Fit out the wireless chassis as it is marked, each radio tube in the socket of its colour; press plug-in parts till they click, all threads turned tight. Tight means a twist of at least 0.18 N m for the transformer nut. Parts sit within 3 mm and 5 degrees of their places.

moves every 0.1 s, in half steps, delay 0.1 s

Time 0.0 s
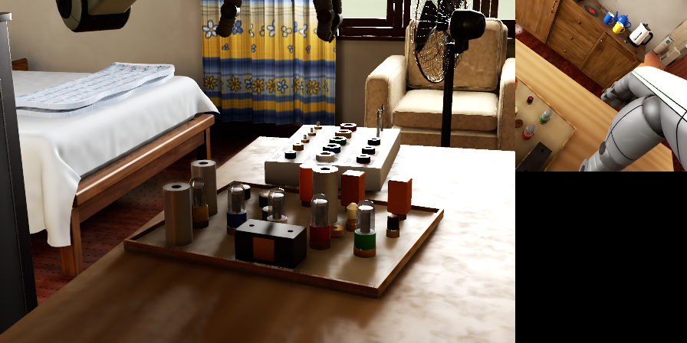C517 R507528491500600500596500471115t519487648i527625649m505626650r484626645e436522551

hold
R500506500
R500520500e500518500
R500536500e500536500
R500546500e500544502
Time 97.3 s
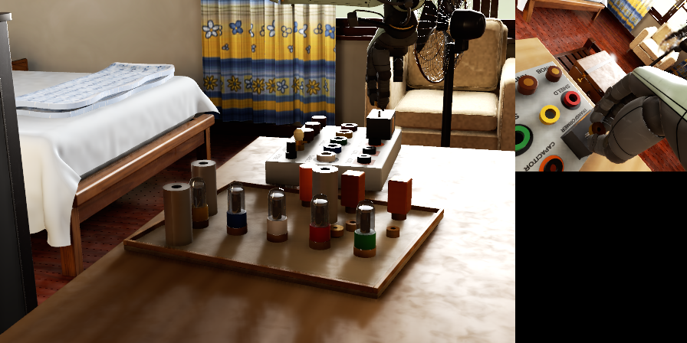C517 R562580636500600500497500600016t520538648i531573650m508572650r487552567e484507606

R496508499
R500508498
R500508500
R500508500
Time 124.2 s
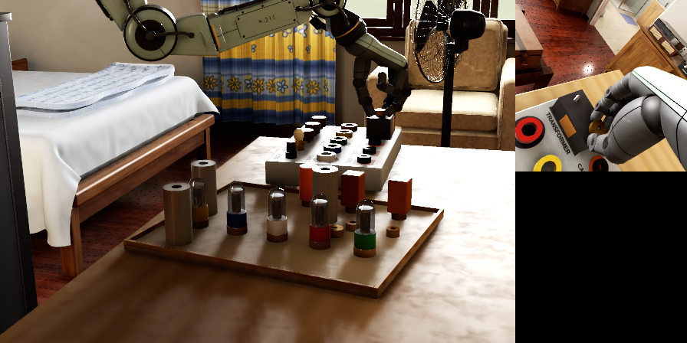C517 R561585635500600500598500518016t520539648i531574649m507574649r487550569e449542614

R502500498500560498500r499501499
R502500498498562500500
R502500498498564500500
R502500498498566500500
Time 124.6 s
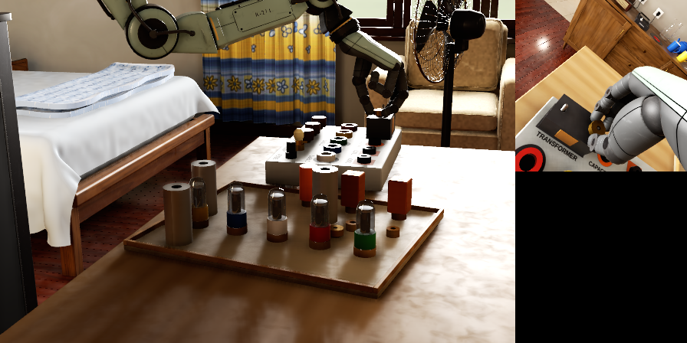C517 R561585635500600500596500471015t519539648i531574649m507572648r486551567e448542620

R502500498498570500500
R502500498498570500500
R501500496498570502500
R501500496500568502500i499492498m500496498
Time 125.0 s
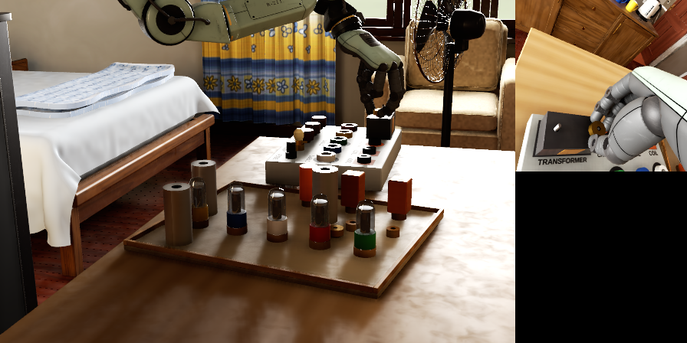C517 R561585636500600500568500426015t518539648i531573649m507572648r486551567e454536627

R501500496500566502500
R501500496498558502500
R501500496498548502500t504518494
R501500496500542502500
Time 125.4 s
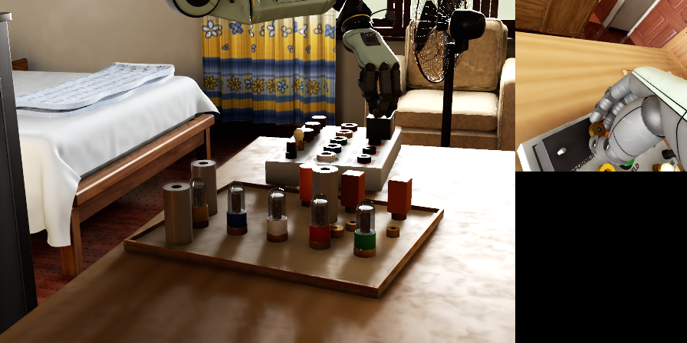C517 R562585636500600500527500404015t517538648i531572649m507572648r486551567e467524634

R499500496500532502500
R499498494500516502500t506518494i498494498m500495498
hold
R499500496500502502500
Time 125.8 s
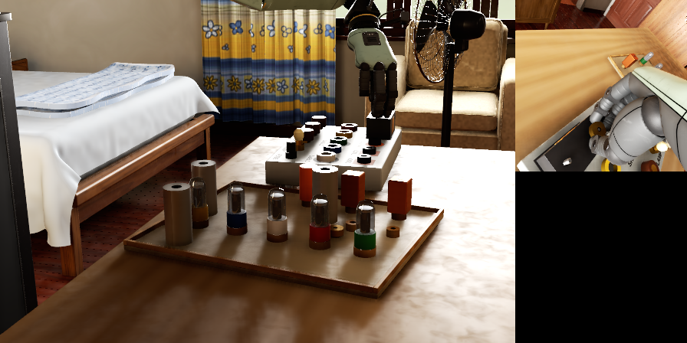C517 R562585636500600500509500400015t517538648i531572649m507572648r486551567e474514637

hold
hold
R499498494t503510497i499496499m500498499
R499498494500496502500t500501500i500499500m500499500
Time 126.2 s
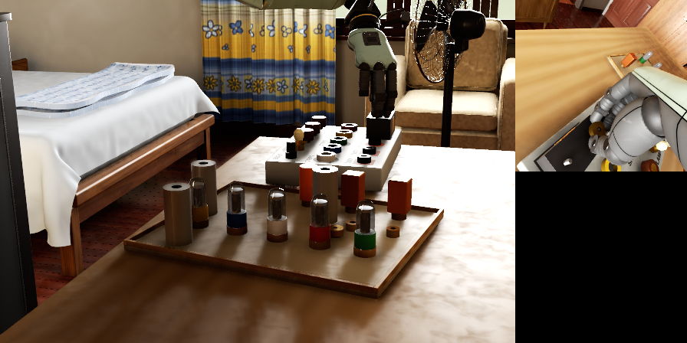C517 R562585636500600500508500400015t518538648i531572649m507572648r486551567e475513637

R501498496500482502500t499500500i500501500m500501500
R499500496500466502500t500501500
R498502498500458500500t500501499i500502500m500502500
R498502498500450500500t500501499i500502500
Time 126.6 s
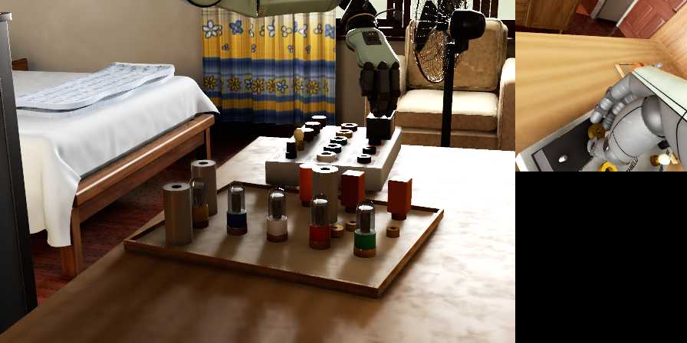C517 R562585635500600500525500403020t518534648i531573649m507573648r486551567e471519635

R498502498500442502500t500500499i500503500m500503500
R497502496500436502500i500503500
R498502498500430500500
R498502500502428500500
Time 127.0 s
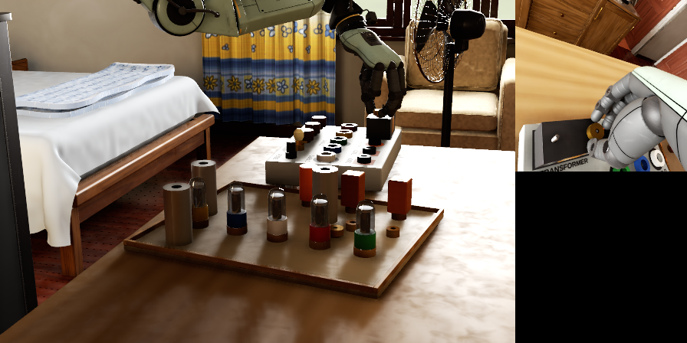C517 R562585635499600499564500424024t518533648i531577649m507576648r486551567e459532630

R498502500502430500500
R498502500500430500500
R498500500500434500500
R498500500502436500500i500502500m500502500r500498504
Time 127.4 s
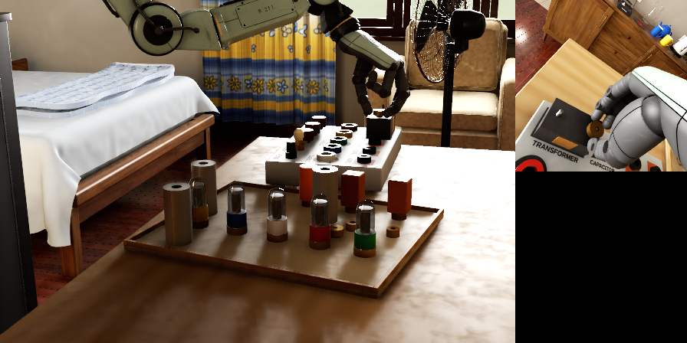C517 R561585635500600499594500467024t518533647i531577649m507576648r486551567e449541622

R498502500502434500500t501499501m500503501r501497507
R500500500502434500500m501503501r501497508
R500500500502436502500t501499501i500501501r500499507
R500500500502436502500r500500505
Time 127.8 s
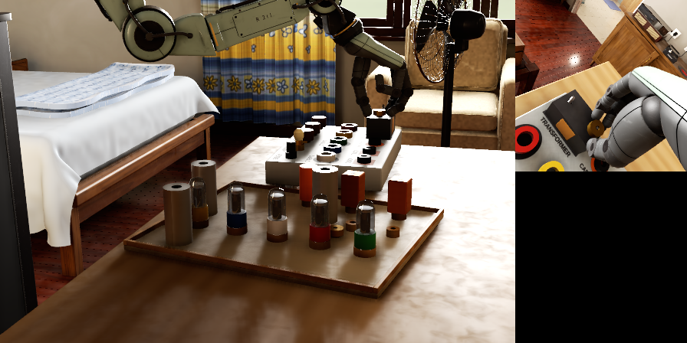C517 R561585635500600499599500515028t519532648i531579649m508579649r487548575e447543616

R500500500502436500500
R500500500502436500500
R500502500502434502500
R500502500500430502500
